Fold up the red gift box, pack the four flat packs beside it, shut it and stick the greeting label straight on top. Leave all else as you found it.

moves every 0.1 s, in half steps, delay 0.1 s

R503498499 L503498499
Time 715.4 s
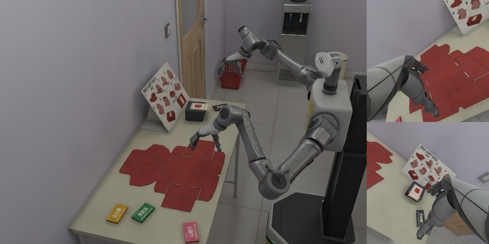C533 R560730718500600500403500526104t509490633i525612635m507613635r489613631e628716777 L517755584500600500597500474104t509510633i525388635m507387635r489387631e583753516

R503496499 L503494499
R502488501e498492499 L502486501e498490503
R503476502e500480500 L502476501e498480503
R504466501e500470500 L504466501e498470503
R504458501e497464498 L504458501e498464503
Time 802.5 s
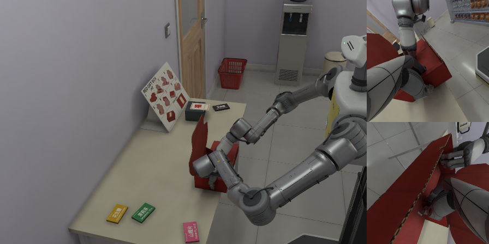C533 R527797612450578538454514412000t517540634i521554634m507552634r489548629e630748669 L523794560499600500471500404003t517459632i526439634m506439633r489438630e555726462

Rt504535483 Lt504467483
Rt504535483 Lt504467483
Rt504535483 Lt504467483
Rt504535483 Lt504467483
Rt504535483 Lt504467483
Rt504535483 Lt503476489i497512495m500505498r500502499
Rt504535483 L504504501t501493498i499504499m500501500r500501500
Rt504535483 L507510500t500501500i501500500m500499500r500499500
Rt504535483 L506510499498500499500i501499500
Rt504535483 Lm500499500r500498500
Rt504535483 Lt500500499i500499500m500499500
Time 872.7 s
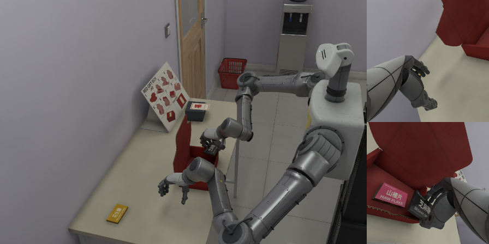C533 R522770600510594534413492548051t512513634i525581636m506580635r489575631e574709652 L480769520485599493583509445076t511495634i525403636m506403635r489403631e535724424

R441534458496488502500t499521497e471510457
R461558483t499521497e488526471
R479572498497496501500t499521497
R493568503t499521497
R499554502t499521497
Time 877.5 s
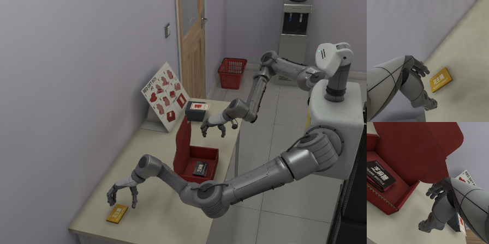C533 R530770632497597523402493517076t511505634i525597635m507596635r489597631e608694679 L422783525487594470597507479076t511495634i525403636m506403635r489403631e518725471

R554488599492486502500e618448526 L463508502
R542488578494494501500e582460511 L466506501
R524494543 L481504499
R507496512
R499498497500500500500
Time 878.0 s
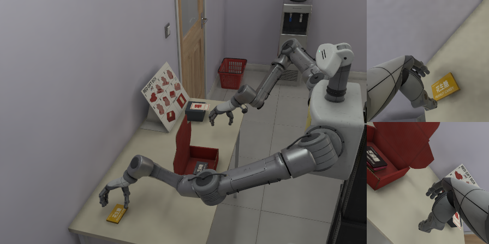C533 R541768652495598518401493508076t511505634i525597635m507596635r489597631e635681686 L414784526487594469598507481076t511495634i525403636m506403635r489403631e516724483

hold
hold
hold
hold
R502498497 L504498498
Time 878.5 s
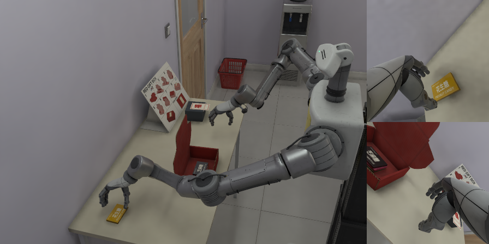C533 R540768652495598518401493508076t511505634i525597635m507596635r489597631e636681686 L414785526486594469598508480076t511495634i525403636m506403635r489403631e516724483

hold
hold
hold
L502526497
L501552498500498500500
L501556498
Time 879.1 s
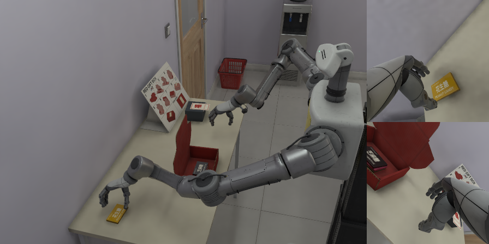C533 R540768652495598518401493508076t511505634i525597635m507596635r489597631e636681686 L414787526486594469598508480076t511495634i525403636m506403635r489403631e517725484

L503544499
L504532498
L505522496
hold
Lt500499500
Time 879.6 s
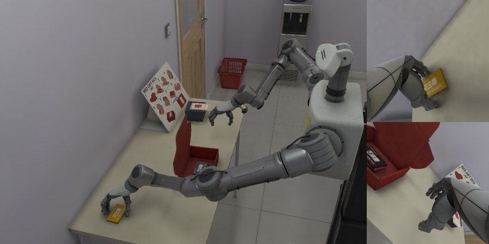C533 R540768652495598518401493508076t511505634i525597635m507596635r489597631e636681686 L414798526487594469598507481077t511496634i525403636m506403635r489403631e520728493

L503508495
hold
hold
Lt500497500m500502500r500502500
Lt501494500i500504500m500505500r500505500
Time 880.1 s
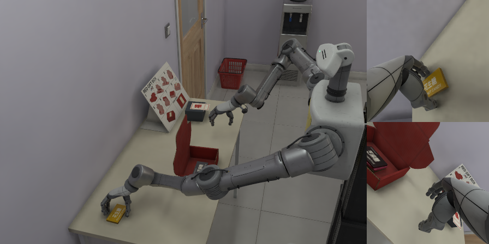C533 R541768652495598518401493508076t511505634i525597635m507596635r489597631e635681686 L414798526488594469598507481076t511495634i525403636m506403635r489403631e520728495

Lt501491501i500507500m500508500r500508500
Lt502488501i500510500m500510500r500510500
Lt502487501i500510500m500511500r500511500
Lt502488500i500510500m500507500r500505500
Lt502489500i500505500m500497500r500505500
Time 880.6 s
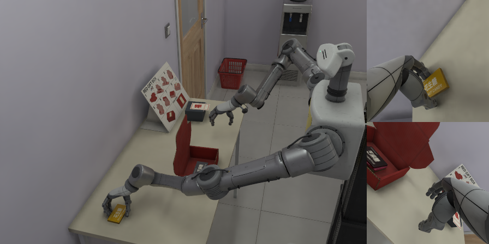C533 R541767652495598518401493508076t511505634i525597635m507596635r489597631e635681686 L414798526488594469598506481061t511493634i525415636m506416635r489417631e520728495

Li500505500
Lt502488500r500503500
hold
Lt500496500i500503499m500502500r500502500
Lt501488499i500507498m500504499
Lt501480498i499511498m500506499
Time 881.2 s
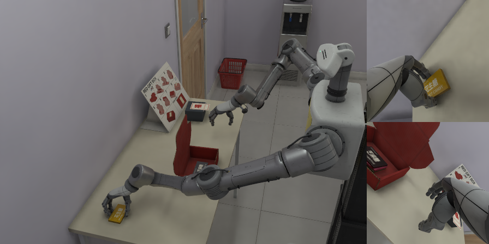C533 R541768652495598518401493508076t511505634i525597635m507596635r489597631e635681686 L414798526488594469598507481059t512491634i525420636m506412635r489421631e520728495

Lt502477497i499511498m500505499
Lt502476497i499512498m500505499r500501500
Lt502476497i499514497r500503500
L502506497t502476497i499515497m500503500r500503500
L502496497t501476497
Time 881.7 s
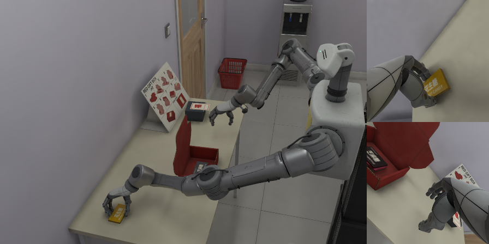C533 R541767652495598518401493508076t511505634i525597635m507596635r489597631e635681686 L414798526487594469598507481052t512489634i525421635m506420634r489423631e520728494

L502482497t501476497
L503454495t501478497
L505434496t501479497i498517496
L505448496t501479497
Lt501479497
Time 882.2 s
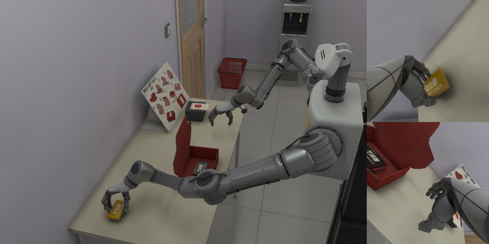C533 R540768652495598518401493508076t511505634i525597635m507596635r489597631e636681686 L414790526486594469598508481051t512487634i525420636m506420634r489425631e518726486

Lt501479497
Lt501479497m500503499
Lt501479497
Lt501479497
L503496495t501479497
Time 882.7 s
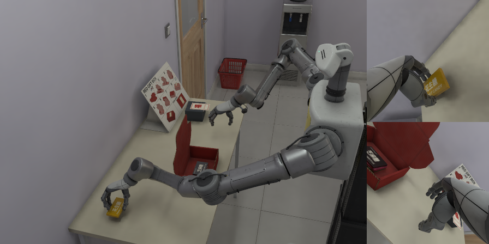C533 R540768652495598518401493508076t511505634i525597635m507596635r489597631e636681686 L414788526487594469598508481051t512487634i525420636m506420634r489425631e517726486

Lt501479497
L503498495t501479497
Lt501479497
Lt501479497
Lt501479497
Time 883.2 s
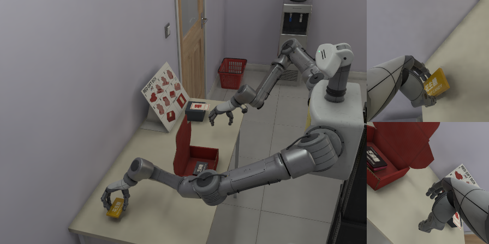C533 R540768652495598518401493508076t511505634i525597635m507596635r489597631e636681686 L414788526487594469598508481051t512487634i525420636m506420634r489425631e517726485

Lt501479497e494484508
L503498499t501479497e488470504
Lt501479497e484462502
Lt501479497e483460501
Lt501479497e485458504
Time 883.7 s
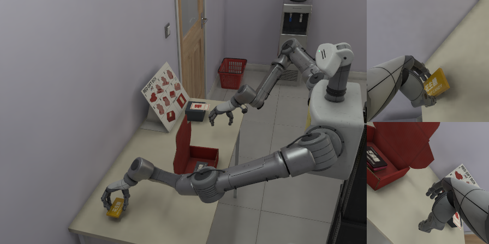C533 R540768652495598518401493508076t511505634i525597635m507596635r489597631e636681686 L414788526486594469598508481051t512487634i525420636m506420634r489425631e515720484

Lt500479497e486460510
Lt500479497e488460514
Lt500479497e492460516
Lt500479497e492460523
Lt500479497e494460527
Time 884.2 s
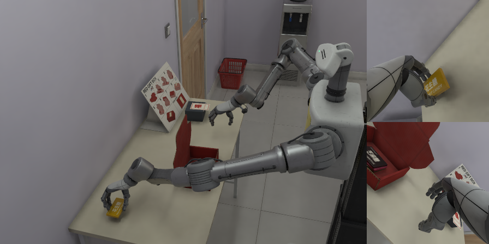C533 R540768652495598518401493508076t511505634i525597635m507596635r489597631e636681686 L414788526486594469598508481051t512487634i525420636m506420634r489425631e511709484

Lt500479497e494464530
L526496491t500479497
L571492480t500479497
L610488472t500479497
L629486468t500479497
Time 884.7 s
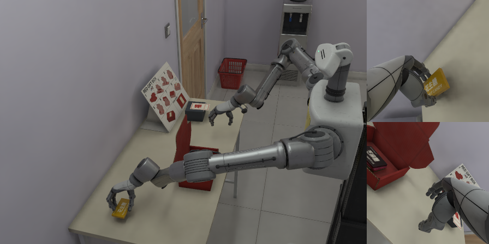C533 R540768652495598518401493508076t511505634i525597635m507596635r489597631e636681686 L423787524486594469598508481051t512487634i525420636m506420634r489425631e508696480

L631486472t500479497e505464424
L632488482499498497500t500479497e506470448
L634488491t500479497e506482458
L635488496t500479497e504490472
L634488498499498497500t500479497m501503499e503494485
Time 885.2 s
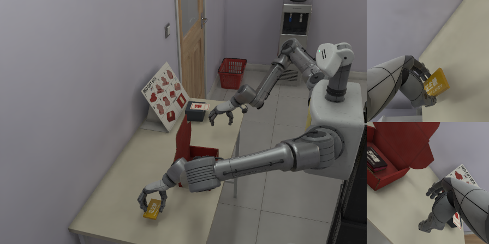C533 R540768652495598518401493508076t511505634i525597635m507596635r489597631e635681686 L459784519486594469598509482051t512487634i525420636m506420634r489425631e509687459

L634484505499496497500t500479497e500498500
L633488514t500479497e497512515
L630488529498498499500t500479497e493518532
L626484541498496499500t500479497e490522558
L624484552t500479497e489522582
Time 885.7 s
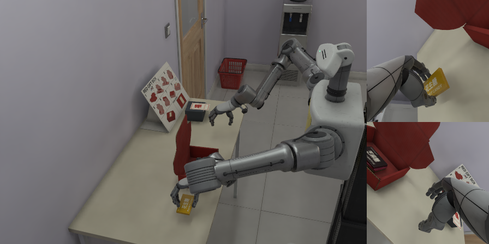C533 R540768652495598518401493508076t511505634i525597635m507596635r489597631e635681686 L494781523487594469598509484051t512487634i525420636m507420634r489425631e510687459

L618484564498498499500t500479497e491526600
L611486579498496499500t500479497e494526616
L600486591t500479497e503514639
L584484604498496499500t500479497e514474666
L566484614498496499500t500479497e529444676
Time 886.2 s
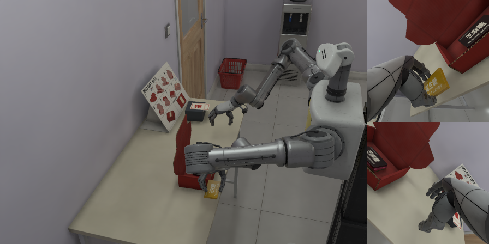C533 R540768652495598518401493508076t511505634i525597635m507596635r489597631e635681686 L523778542488594468599508487051t512487634i525420636m507420634r489425631e508693486

L545484624499496497500t500479497e543436663
L521486627501496498500t500479497e545460626
L490488623501496498500t500479497e539488589
L467490610501496498500t500479497
L451490585503496499500t500479497
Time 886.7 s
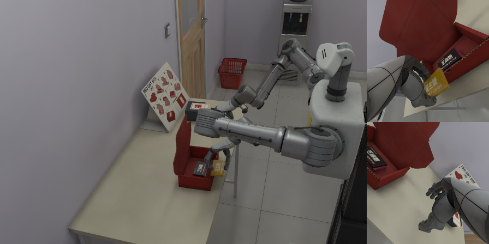C533 R541768652495598518401493508076t511505634i525597635m507596635r489597631e635681686 L528775575490594466599508492051t512487634i525420636m507420634r489425631e518682524

L441494564t500479497
L432494548t500479497
L433504532t500479497
L451536516t501479497
L473560504t501479497
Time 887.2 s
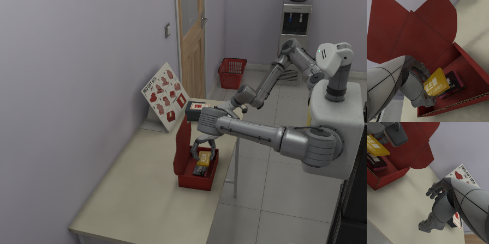C533 R540768652495598518401493508076t511505634i525597635m507596635r489597631e635681686 L512776591491594467600507494051t512487634i525420636m507420634r489425631e522684530

L489558498t501479497
L495544497t501479497
L501530496t501479497
L502520497t501479497
L501508496t501479497
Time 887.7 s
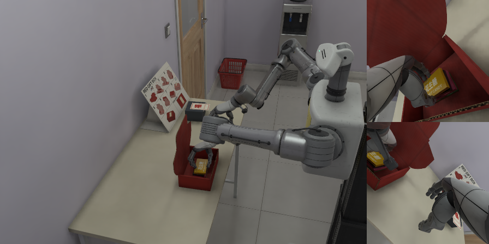C533 R540768652495598518401493508076t511505634i525597635m507596635r489597631e635681686 L509789591491594467600507493051t512487634i525420636m507420634r489425631e523694531

Lt501478498
Lt501478498
Lt501478498
Lt501478497i498517497
Re509524501 Lt501478497
Re519542501 Lt501478497e502506501
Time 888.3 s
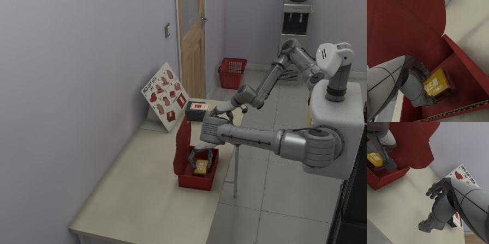C533 R540768652495598518401493508076t511505634i525597635m507596635r489597631e635681686 L509789591490594467599508493051t512487634i525420636m507420634r489425631e523695531

R502498497e522552500 Lt501478497i498517496
Re520550499 Lt501478497
Re521556497 Lt501478497
Re518554495 Lt501478497
Re519558493 Lt501478497
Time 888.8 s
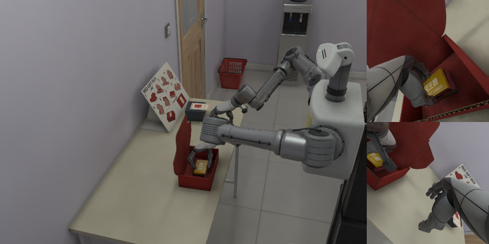C533 R540767652495598517401493508076t511505634i525597635m507596635r489597631e641694685 L509789591490594467599508493051t512487634i525420636m507420634r489425631e523696531

Re518562491 Lt501478497
Re516566487 Lt501478497
Re512550489 Lt501478497
Lt501478497
Lt501478497
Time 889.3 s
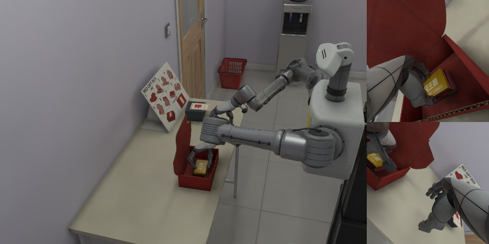C533 R541768652495598517401493508076t511505634i525597635m507596635r489597631e646708683 L509789591490594467599508493051t512487634i525420636m507420634r489425631e523696531

Lt501478497
Lt501478497
L501498498t501478497
Lt501478497
Lt501478497
Lt501478497
Lt501478497
Lt501478497m499503500
Lt501478497
Lt501478497
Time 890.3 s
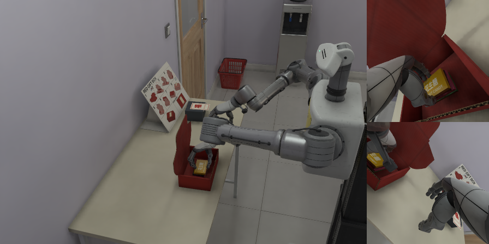C533 R540768652495598518401493508076t511505634i525597635m507596635r489597631e646709683 L509789591490594467599508493051t512487634i525420636m507420634r489425631e523696531

Rt500501500i500498500 Lt501479497i499516496
Rt501504500i500495500m499496500r500496500 Lt500490499i499508499m500501500
Rt501507500i500492500m499493500r500493500 Lt500501500i499500500m501500500
Rt502510500i500490500m500490500r500490500 Li500499500m500499500r500499500
Rt502511500i500489500m500489500r500490500
Rt502511500i500489500m500489500r500489500 Lt500501500i500499500m500498500r500498500
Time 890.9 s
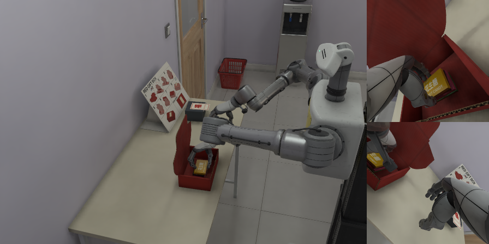C533 R540768652495598518401493508061t512512634i525588635m506589635r489590631e646709683 L509789591490594467599508493054t512489634i525418636m507420634r489425631e523696531

Rt502510500i500489500m500489500r500489500 Li500499500m500497500r500498500
Rt501509500i500496500m500495500r500495500 Lt499504500i500494500m500494501r500494500
Rt500502500i500496500m500495500r500495500 Lt499504500i500490500m500492501r500489500
Rt500502500 Lt500502500i500492499m500493501r500487500
Rt499500500i499499500m500499500r500497500 Lt500499499r500490500
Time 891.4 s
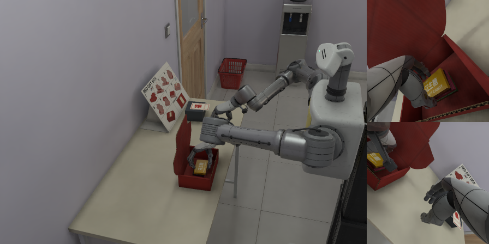C533 R540768652495598518401493508034t515526634i525576635m506576635r489577631e646709683 L509789591491594467599508493064t511493634i525412636m507413635r489418631e523696531

Rt500508498i499496499m500498499 Lt500497499m500498500
Rt500501500i500499500m500499500 Lt500497500
Rt500503500i500498500
Rt500508498i500495499m500497499
Rt500499500i500501500m501500500
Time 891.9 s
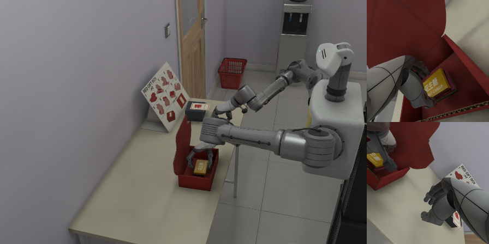C533 R540768652495598518401493508028t515528634i525572635m506573635r489574631e646709683 L509789591491594467599508493065t512490634i525408635m507409635r489408631e523696531

Rt499497501m500501501
R500498493i500504501m500502501
R499500483498500499500
R496504463493502500500 L502478497
R488506442488504499500 L503446495
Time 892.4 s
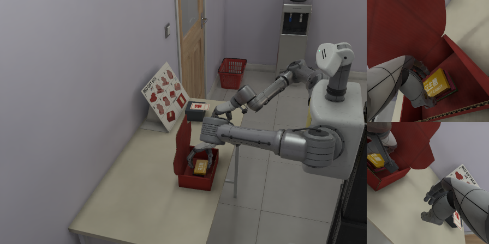C533 R540768650495598517401493508029t515528634i525573635m507573635r489574631e645710683 L509789591491594467599508493065t512490634i525408635m507409635r489408631e523696531

R486508428487506498500 L504412491503500499500
R484508422488506499500 L506390480506500499500e476422472
R487510422488506499500 L499384454519500493500e457412421
R488510425490504501500 L489392418539502485500e438424348
R484508422491504499500 L473414386549504480500e437450288
